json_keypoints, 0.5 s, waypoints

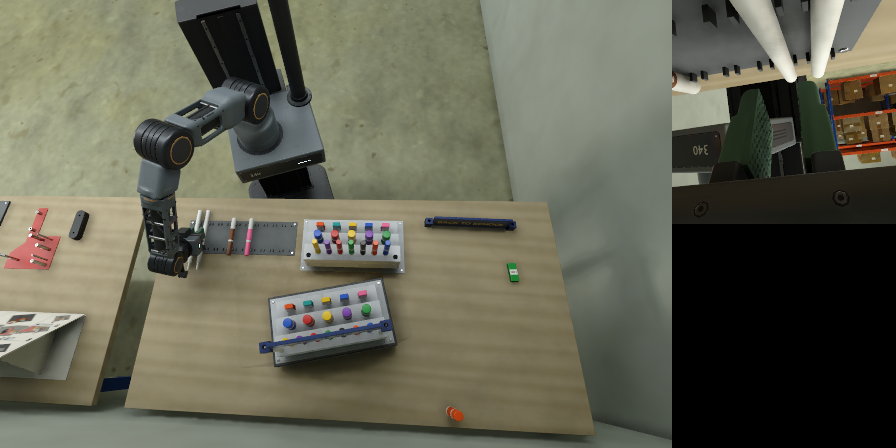R 323 -279 919, -67 22 -71, -31 -95 0, 22. Base. Camera 834 122 1934, -38 4 -92, 26 96 -6
{"arm": {"points": [404.0, -305.1, 1003.4, 329.5, -259.4, 918.6, 316.8, -298.9, 918.6]}, "base": [0.0, 0.0, 0.000]}

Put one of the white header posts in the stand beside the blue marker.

{"arm": {"points": [393.2, -301.9, 1003.5, 319.3, -254.8, 918.5, 305.7, -297.2, 918.6]}, "base": [0.1, 0.0, 0.000]}
